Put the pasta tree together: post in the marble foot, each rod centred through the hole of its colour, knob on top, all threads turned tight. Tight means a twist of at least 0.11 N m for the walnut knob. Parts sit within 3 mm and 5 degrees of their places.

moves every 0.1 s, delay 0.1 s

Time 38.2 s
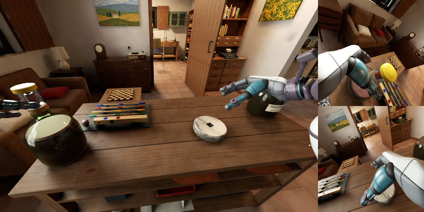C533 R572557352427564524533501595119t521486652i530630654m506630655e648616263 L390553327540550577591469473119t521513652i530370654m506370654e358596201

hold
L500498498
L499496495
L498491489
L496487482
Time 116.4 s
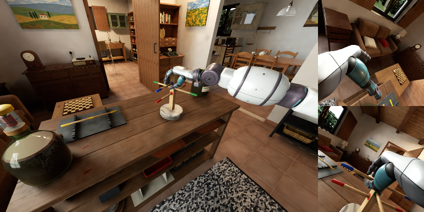C533 R519568416453579540442439554023t521536653i533579655m509579655e650554311 L330542277498550587593469520119t521514652i530370654m506370654e361603174

R500499499
hold
hold
hold
R502497499
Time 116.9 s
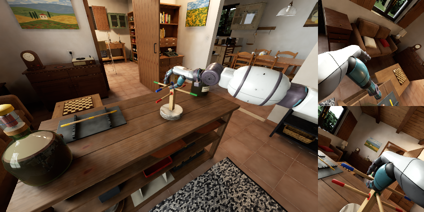C533 R519568416453579540442439554023t521536653i533579655m509579655e650553311 L330542277498550587593469520119t521514652i530370654m506370654e361603174

R505493497
R508486493
R507480491
R496479494500501500500
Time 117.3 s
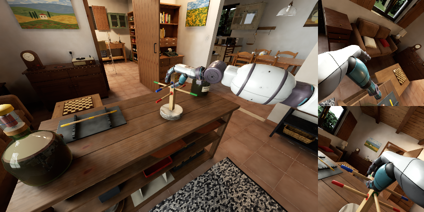C533 R522564414453579540442438554023t521536653i533579655m509579655e651552310 L330542277498550587593469520119t521514652i530370654m506370654e361603173

R482482499500503500500
R464486506500505499500
R453488510500506499500e464517536
R447494510500506500500e458518538
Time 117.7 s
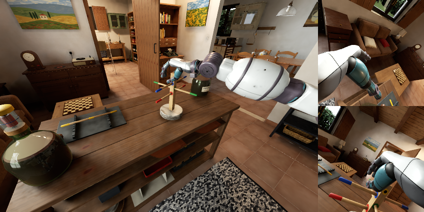C533 R512556415455579542445439557023t521536653i533579655m509579655e647554315 L330542277498550587593469520119t521514652i530370654m506370654e361603174

R447500507501506500500e457519535
R448508503501505500500
R448516500501504499500
R449523497501504499500
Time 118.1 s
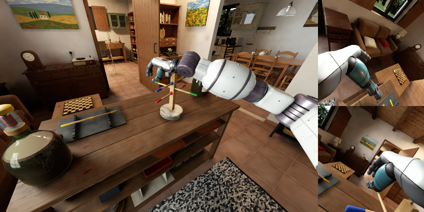C533 R490557418459579545449439561023t521536653i533579655m509579655e629562329 L330542277498550586593469521119t521514652i530370654m506370654e361603174

R449526495501504500500
R450528494501503500500e458526516
R451529494501503500500e457524514
R451528494501503500500e456524512
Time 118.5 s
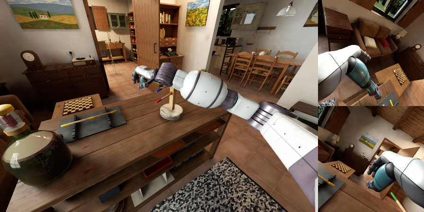C533 R469568416462579548452439563023t521536653i533579655m509579655e611573338 L330542277498550586593469521119t521514652i530370654m506370654e361603173

R450529494500503500500
R450528494500503500500
R451528494500503500500e452524505
R451528494501503499500e452521504
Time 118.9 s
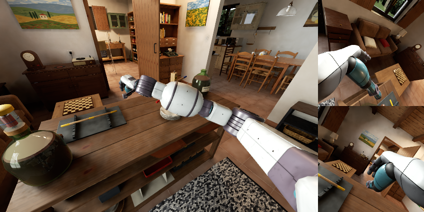C533 R448580414463579549455439565023t521536653i533579655m509579655e591584342 L330542277498550586593469521119t521514652i530370654m506370654e361603173

R451528494501503499500e451521501
R451528494501503500500e450520499
R451528494501504500500e450519496
R450528494501504500500e449518494
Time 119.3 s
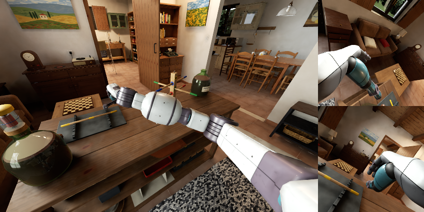C533 R427592412466579551457439567023t521536653i533579655m509579655e570592343 L330542277498550586593469521119t521514652i530370654m506370654e361603174

R451527494500503500500e449515493
R453527494500503500500e452513491
R458524495e456511490
R468518496501502500500e467508492
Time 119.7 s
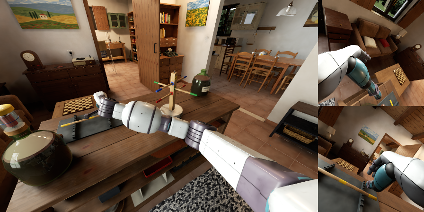C533 R407603409469579553460439569023t521536653i533579655m509579655e549599340 L330542277498550586593469521119t521514652i530370654m506370654e361603174

R481512498
R492505500
R498501500
hold
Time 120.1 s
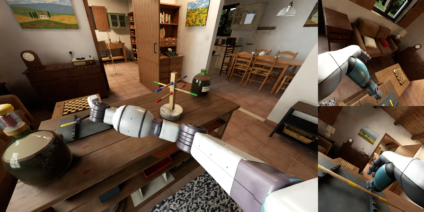C533 R400607408470579554461439569023t521536653i533579655m509579655e539601337 L330542277498550587593469520119t521514652i530370654m506370654e361603174

hold
R500505501
R500511501
R499519501
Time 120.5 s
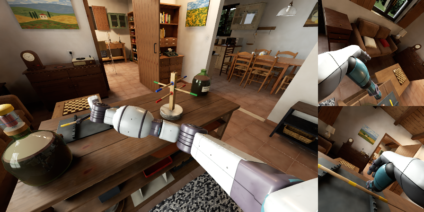C533 R400609409470579554461439569023t521536653i533579655m509579655e539601337 L330542277498550587593469520119t521514652i530370654m506370654e361603174

R499524501500501500500
R500525500e499508494
R500521500e501506496
R500513500
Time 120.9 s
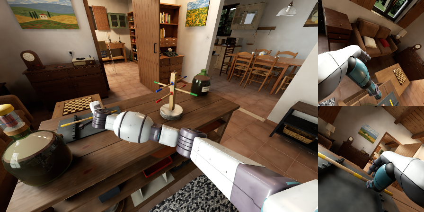C533 R399618409470579554462439569023t521536653i533579655m509579655e538605335 L330542277498550587593469520119t521514652i530370654m506370654e361604174

R500509500
R500504500
Ri500500499
hold
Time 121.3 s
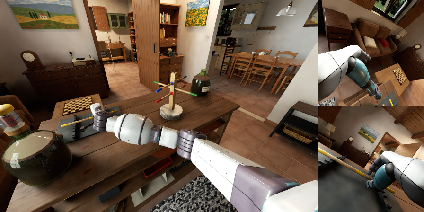C533 R399621409470579554462438569020t521538653i533579655m509579655e538607334 L330542277498550587593469520119t521514652i530370654m506370654e361603174

hold
R500503501501500499500t500497501
Rt500499501i500499501m500498500
Rt500503500i500496500m500494499
Rt500504500i500495500m500494500
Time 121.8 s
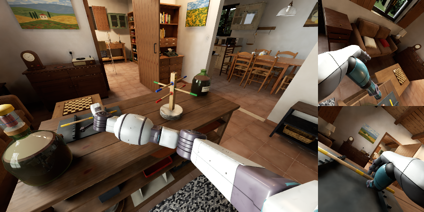C533 R399621409471579555461438568020t522539653i533579655m509579655e538607334 L330542277498550587593469520119t521514652i530370654m506370654e361604174

Rt500504500i500494500m500495500
Ri500495500m500495500
Rt499497500i500495500m500495500
Rt500499500i500499500m500499500
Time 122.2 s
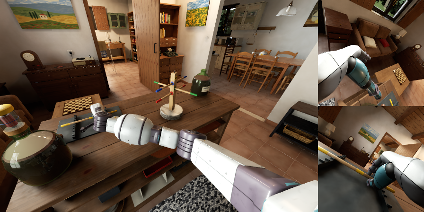C533 R399621409471579555461438569009t522543653i533573655m509573655e538607334 L330542277498550587593469520119t521514652i530370654m506370654e361603174

Rt500506498i500497498m500497498
Rt501513497i499495498m499496497
Rt501516495i499493497m499493496
Rt501514496
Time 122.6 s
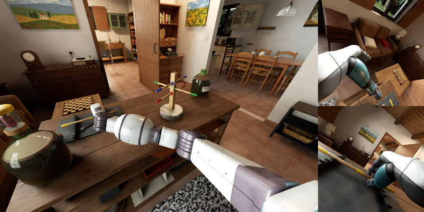C533 R399622409471579555461438568008t522544653i534572654m509572654e538607334 L330542277498550587593469520119t521514652i530370654m506370654e361603174

hold
hold
R500496500
R500491500
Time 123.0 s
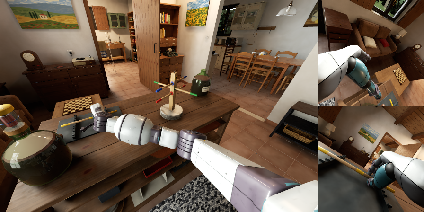C533 R399622409471579555461438568007t522544653i534572654m509572654e538607334 L330542277498550587593469520119t521514652i530370654m506370654e361603174

R501482500
R505475499500501500500e502489507
R514468495499505500500e507489507
R523466491499508500500e510493506
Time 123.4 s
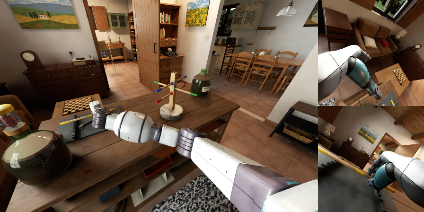C533 R400615409471579555462438569007t522544653i534572654m509572654e539604335 L330542277498550587593469520119t521514652i530370654m506370654e361603173

R531466486498510500500e512496505
R535465485498512499500e511496504
R537464485497513499500e509495504
R538465484497513500500e507494504
